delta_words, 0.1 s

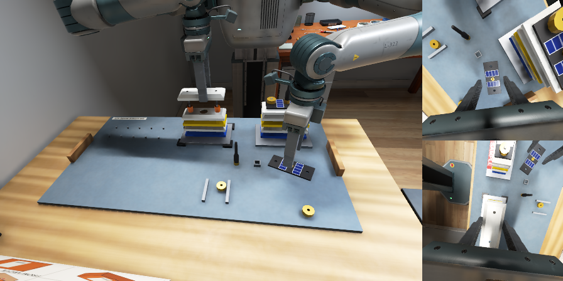R -46 307 593, 0 100 0, -14 0 -99, 57. L 181 421 423, -1 100 1, 53 0 85, 63. Base. Camera 1344, -6 64 76, 100 9 0

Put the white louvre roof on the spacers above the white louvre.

R right 0 tipaway 0 close 10 L right 3 down 5 near 3 cw 1 B500500500
